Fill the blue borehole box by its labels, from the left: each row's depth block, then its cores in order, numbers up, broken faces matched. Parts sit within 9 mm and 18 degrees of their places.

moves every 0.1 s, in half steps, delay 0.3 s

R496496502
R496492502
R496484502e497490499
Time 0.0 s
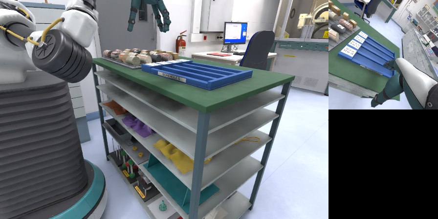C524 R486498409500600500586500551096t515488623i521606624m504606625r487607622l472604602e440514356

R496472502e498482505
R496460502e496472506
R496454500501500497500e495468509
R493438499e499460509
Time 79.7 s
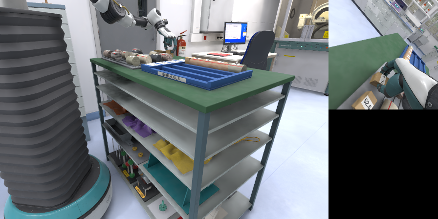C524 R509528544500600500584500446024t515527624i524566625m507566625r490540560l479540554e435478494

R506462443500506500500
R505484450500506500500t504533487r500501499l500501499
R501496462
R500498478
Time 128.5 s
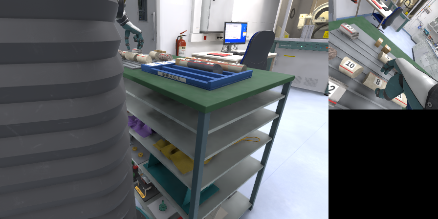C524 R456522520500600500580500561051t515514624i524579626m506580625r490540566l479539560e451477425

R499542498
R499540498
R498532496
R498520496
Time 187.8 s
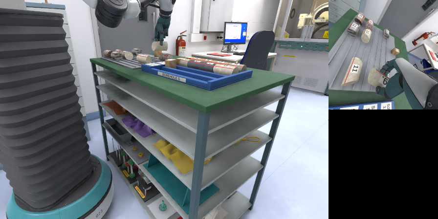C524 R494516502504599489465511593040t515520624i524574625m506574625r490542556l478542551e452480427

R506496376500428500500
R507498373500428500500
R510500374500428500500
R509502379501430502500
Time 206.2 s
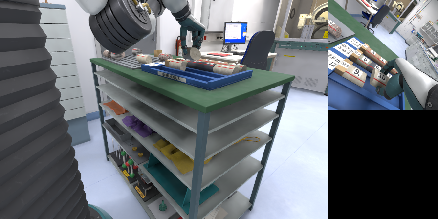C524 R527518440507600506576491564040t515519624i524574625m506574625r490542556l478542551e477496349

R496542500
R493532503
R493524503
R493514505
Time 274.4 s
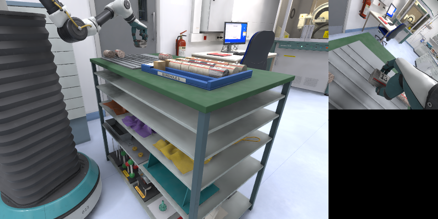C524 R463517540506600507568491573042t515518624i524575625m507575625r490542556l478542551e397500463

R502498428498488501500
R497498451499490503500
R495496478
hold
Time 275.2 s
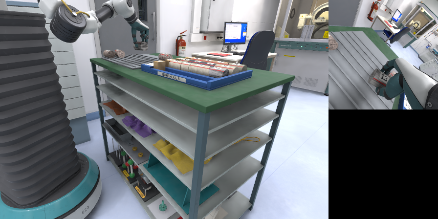C524 R466518515505600508558491581042t515518624i524575625m507575625r490543556l478542551e414495423

hold
R500494500
hold
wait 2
B500498499
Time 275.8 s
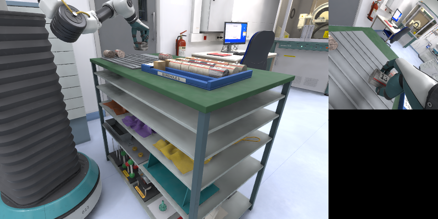C524 R466518515505600508558491581042t515518624i524575625m507575625r490543556l478542551e414495423

B498494495
B495487488
B492480482
B489473476
Rt504536489i498482496r500501500 B487467471
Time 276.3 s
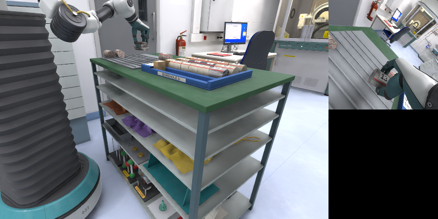C524 R467518514505600507558491581042t515518624i524575625m507575625r490543556l478542551e415495422

B486464468
B485462466
B484462465
B485462466
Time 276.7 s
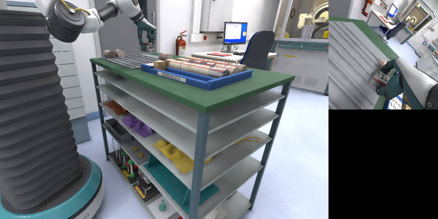C524 R478518495505600507564491577042t515518624i524575625m507575625r490543556l478542551e420494407

B486465469
B488469473
B490474477
B492480482
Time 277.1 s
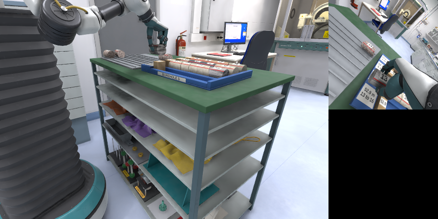C524 R493518466506600507571491570042t515518624i524575625m507575625r490543556l478542551e426495385

B495488489
B498495495
hold
hold
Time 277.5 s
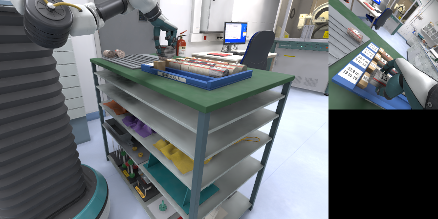C524 R501518444506600506576491565042t515518624i524575625m507575625r490543556l478542551e428495369

R501498502
hold
hold
hold
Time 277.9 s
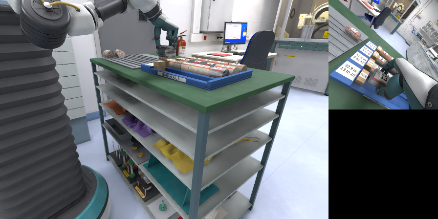C524 R502518443507600506576491564042t515518624i524575625m507575625r490543556l478542551e428495367

hold
hold
R501504502
R504516500497500499500
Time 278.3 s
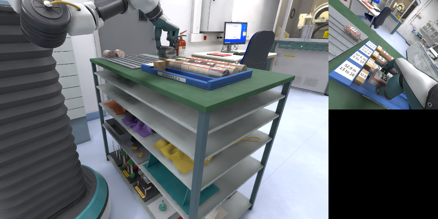C524 R502518442506600506576491564042t515518624i524575625m507575625r490543556l478542551e429495367

R504534500
R503544503
R500548504
R495544504
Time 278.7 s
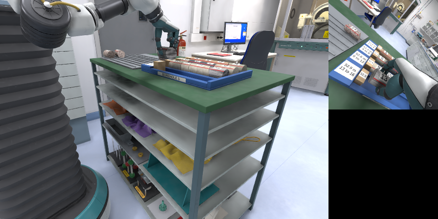C524 R503520442507600506576491564042t515518624i524575625m507575625r490543556l478542551e428495367

R493534505
R493526505
R493516505
R494508502
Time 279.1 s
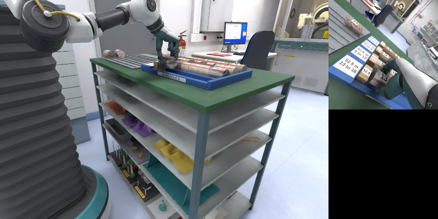C524 R503529443507600505576492564042t515518624i524575625m507575625r490543556l478542551e424499371

R496502502
hold
hold
hold
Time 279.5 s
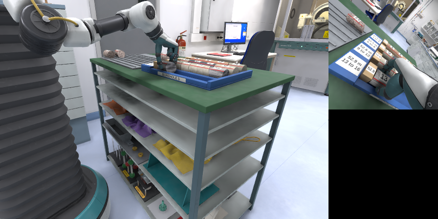C524 R503534443507600505576492564042t515518624i524575625m507575625r490543556l478542551e422500372

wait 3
R497494503
hold
hold
R498494501
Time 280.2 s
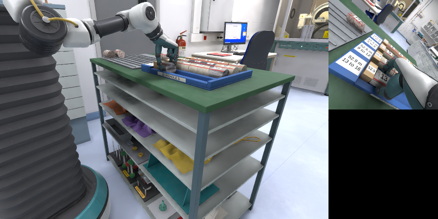C524 R502535443507600505576492564042t515518624i524575625m507575625r490543556l478542551e422500373

hold
R498496501t501519496i499491498m499491497
Rt500499500i500499500m500499500
Rt500498500i500502500m500502500
Rt500497500i500504500m500504500
Rt500496500i500506500m500506500r500499502l500499501
Rt500498500i500503500m500506500r500500504l501498505
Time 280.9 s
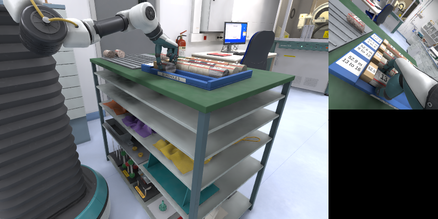C524 R502534444507600505576491564045t515515625i524575625m507575625r490543556l478542551e422501373

Rt500500499m500505500r500499504l500499503
Rt500502500i500499500r500497504l501498503
R498490501r500498504l501498503
R498476501m499503500r500499505
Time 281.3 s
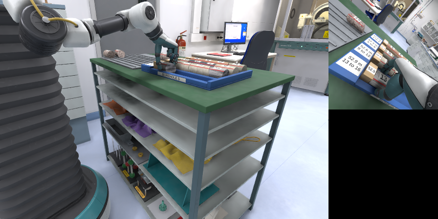C524 R502534444507600505576491564053t515512625i524580625m507580625r490543559l478540554e422500373

R500456511500502500500m499500500
R504434524m500497500l500500502
R507430551502504499500r500500501
R507448584502504499500
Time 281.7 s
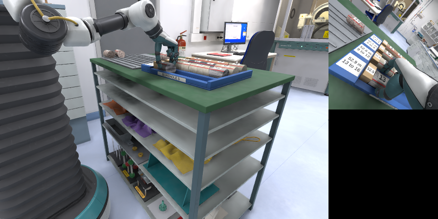C524 R502532444507600505576491564052t515514625i524579626m506583625r490540564l479538558e422500372

R507472612500506500500m500499500l500501501
R505490624
R501498626500504500500
R500500624500502500500
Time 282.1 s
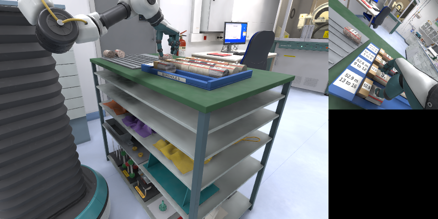C524 R504521455507600506578490562051t515514625i524579626m506580625r490540566l478538559e425501383

R500498622500502500500
R500496622
R497498621499502498500
R496498619
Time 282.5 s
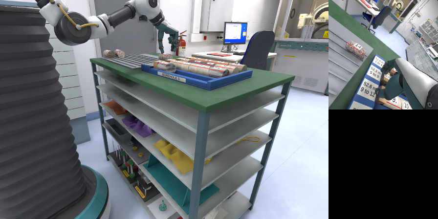C524 R505521479507600505579491560051t515514625i524579626m506580625r490540566l478539560e422499412

R493498612
R490498598502500499500
R489498576
R491498551
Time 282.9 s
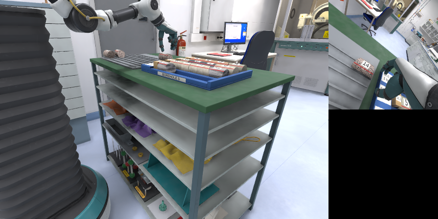C524 R505521502507600505580492560051t515514625i524579626m506580625r490540566l478539560e421490433

R493496529
hold
hold
hold
